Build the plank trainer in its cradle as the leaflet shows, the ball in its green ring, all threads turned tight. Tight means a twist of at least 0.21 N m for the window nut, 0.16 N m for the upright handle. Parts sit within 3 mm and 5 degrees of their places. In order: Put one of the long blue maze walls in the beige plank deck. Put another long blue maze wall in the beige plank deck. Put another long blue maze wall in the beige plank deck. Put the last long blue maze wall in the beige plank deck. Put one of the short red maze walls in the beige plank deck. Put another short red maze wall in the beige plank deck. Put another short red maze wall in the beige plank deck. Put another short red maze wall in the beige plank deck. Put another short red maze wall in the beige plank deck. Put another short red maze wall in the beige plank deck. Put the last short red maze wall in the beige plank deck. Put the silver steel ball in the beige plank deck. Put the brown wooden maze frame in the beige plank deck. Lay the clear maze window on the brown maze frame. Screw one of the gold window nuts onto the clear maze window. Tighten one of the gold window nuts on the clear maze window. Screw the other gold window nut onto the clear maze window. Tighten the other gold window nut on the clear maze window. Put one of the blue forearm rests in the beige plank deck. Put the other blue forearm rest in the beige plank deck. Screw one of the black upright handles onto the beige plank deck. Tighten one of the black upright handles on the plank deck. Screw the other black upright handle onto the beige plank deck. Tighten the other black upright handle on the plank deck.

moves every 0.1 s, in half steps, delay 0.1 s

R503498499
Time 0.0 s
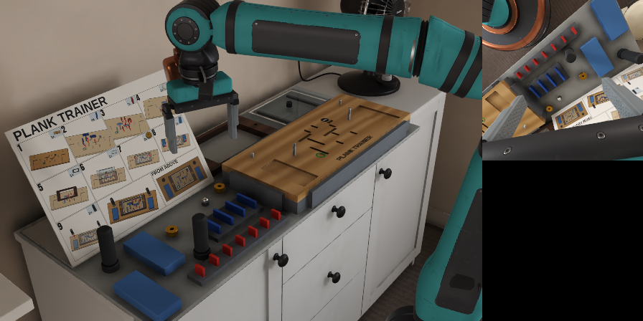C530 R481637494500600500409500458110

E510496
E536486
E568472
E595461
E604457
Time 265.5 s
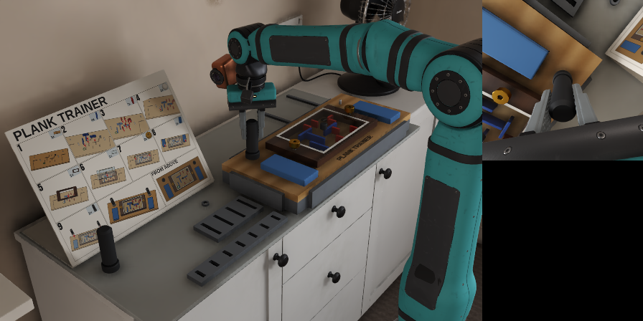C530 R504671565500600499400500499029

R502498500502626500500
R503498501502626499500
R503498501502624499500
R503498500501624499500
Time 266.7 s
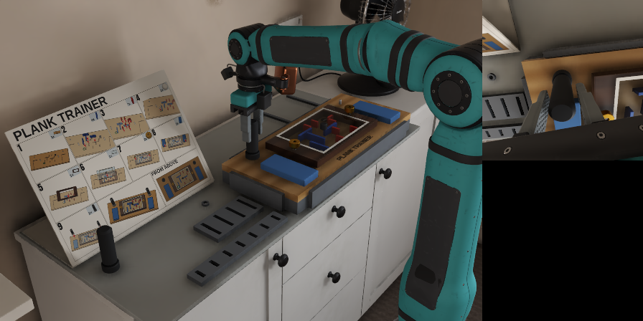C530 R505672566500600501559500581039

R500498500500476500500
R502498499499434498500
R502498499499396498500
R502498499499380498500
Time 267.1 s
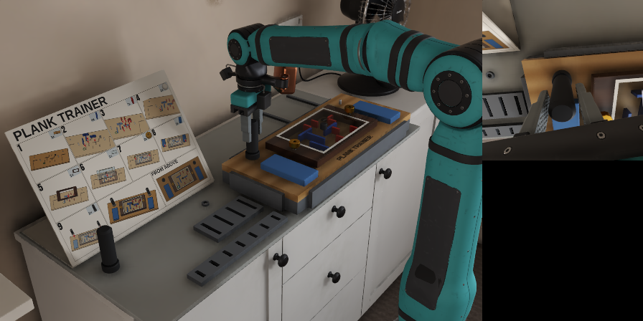C530 R505672566500600501540499592038

R501496498500376500500
R502496498500376500500
R502498498500374500500
R503498499500376500500
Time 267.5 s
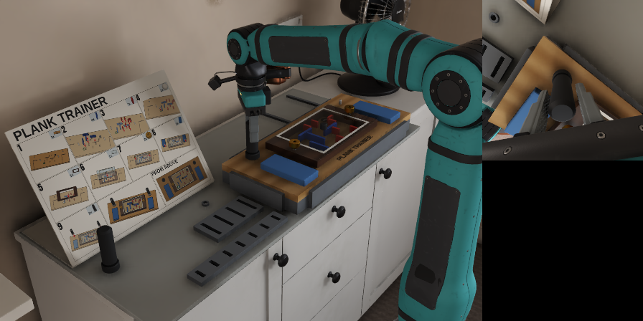C530 R505671566500600500464500593038

R501498498500376500500
R501498498500376500500
R502498499500376500500
R502498499500376500500
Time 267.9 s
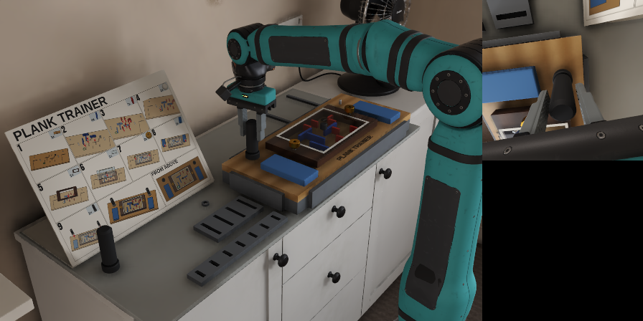C530 R505672566501600501409500541038

R501496498500376500500
R502498498500376500500
R502498498498376500500
R501498498498376499500
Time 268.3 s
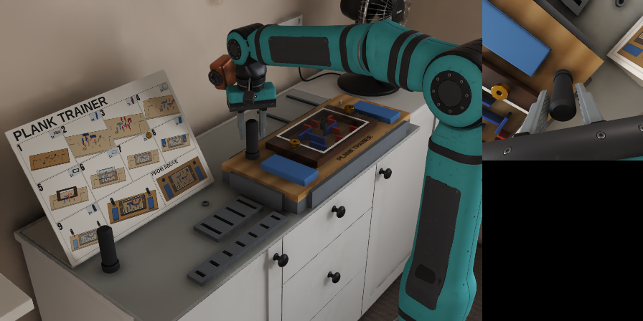C530 R505672566501600501404501474038

R500498500498374499500
R501498498500374500500
R502498499498376501500
R502498499498376501500
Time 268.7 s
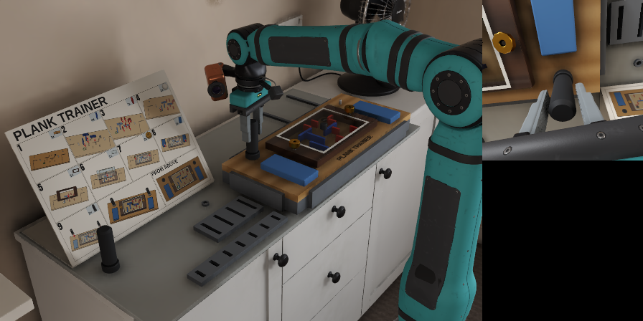C530 R504672566501600501451501413038

R502498499497376499500
R502498500500376498500
R502496498500376498500
R500496498500376500500
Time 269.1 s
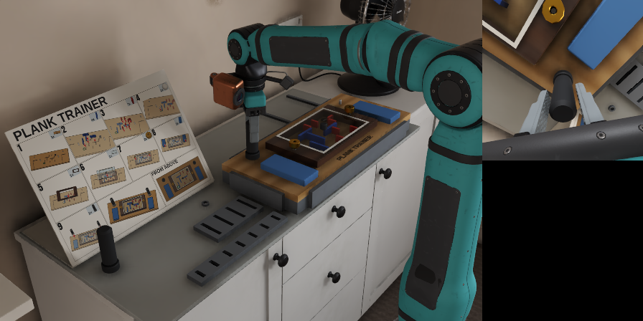C530 R505672566500600501526501404038

R501498498498376499500
R501498498498376499500
R501498499499376499500
R502498499500376500500
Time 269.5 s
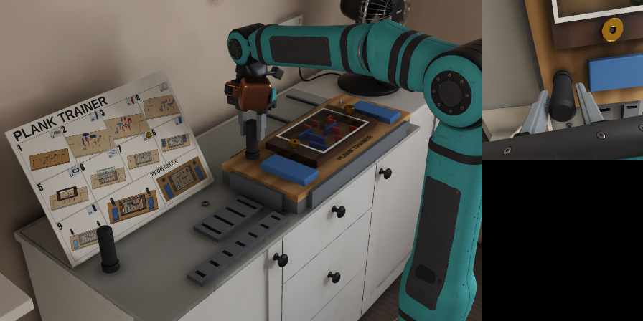C530 R505672566500600500591500459038

R502498499500398500500
R502498498502440500500
hold
R500498498
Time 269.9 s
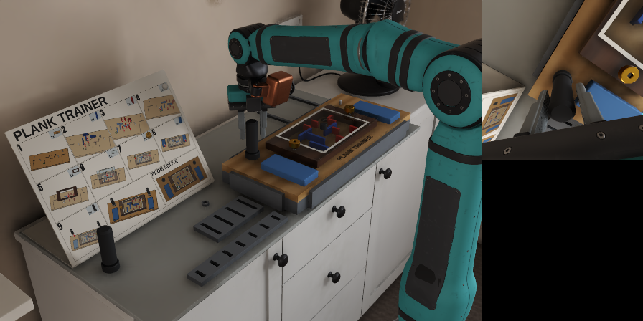C530 R505672566500600501599500513038

hold
hold
R502498498500500500462
hold
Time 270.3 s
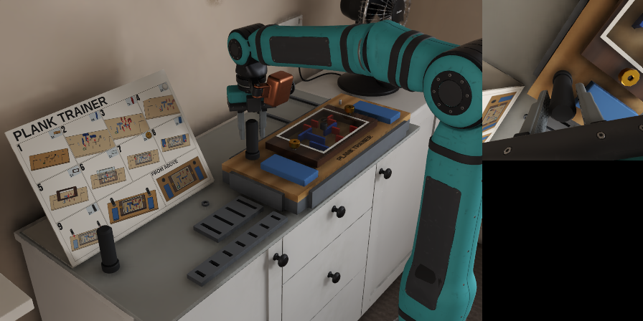C530 R505672566500600501599500513038

hold
hold
hold
hold
R502498500500524500500
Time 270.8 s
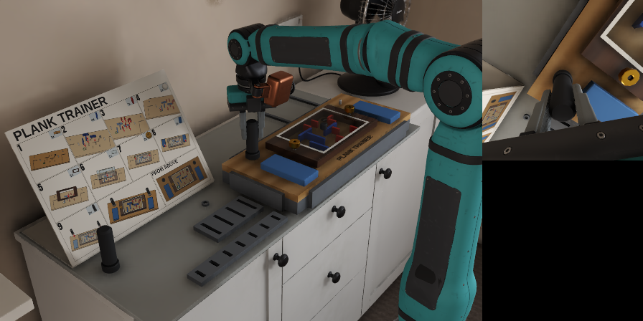C530 R505672566500600501599500513029

R502498500500566500500
R502498500500602500500
R502498500500620500500
R502498500500624500500
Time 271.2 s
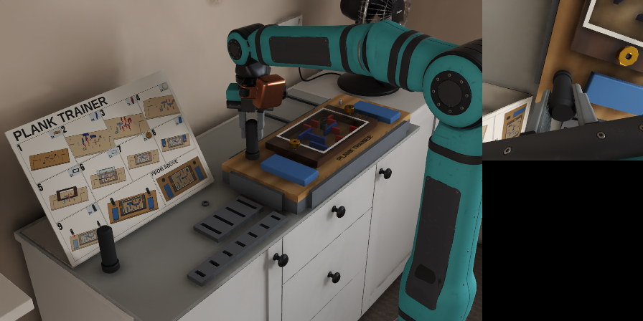C530 R504672566500600501596500472029

R502498499501626502500
R502498499501626502500
R503498500501626501500
R503498499501626503500
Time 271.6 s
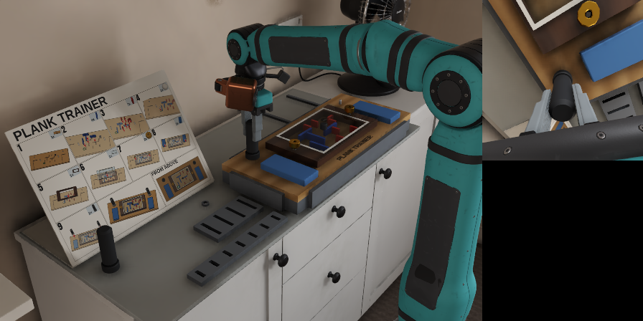C530 R504672566501600500548500412029

R503498499501624503500
R502498500502624502500
R502498500502624502500
R502498500502626501500
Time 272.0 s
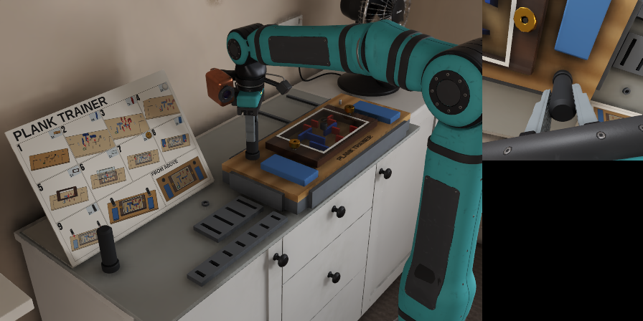C530 R504672566501600500472500404029

R502498499503626501500
R502498499503624500500
R503498500503624500500
R503498499504624500500
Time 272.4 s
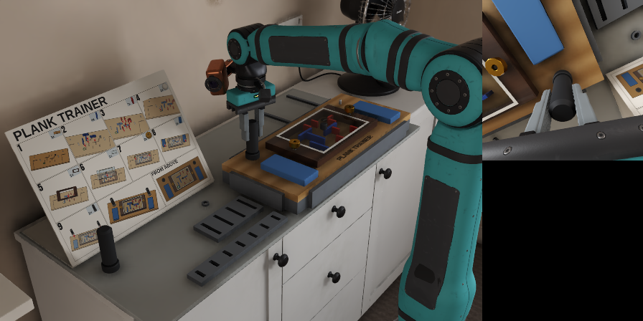C530 R504672566500600499412500452029

R502498501504626500500
R502498500504624501500
R502498500502624500500
R502498500502624500500
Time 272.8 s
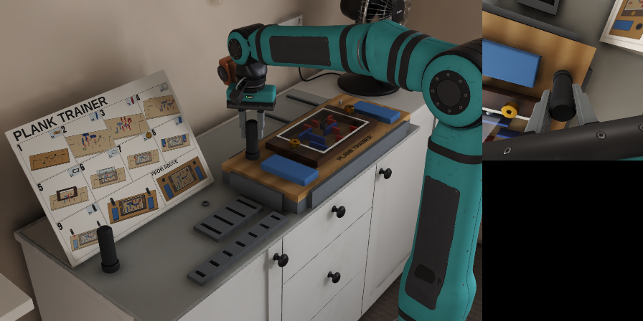C530 R505672566500600500404500528029

R502498499502626499500
R502498499502624499500
R501498499501624499500
R503498499501624498500
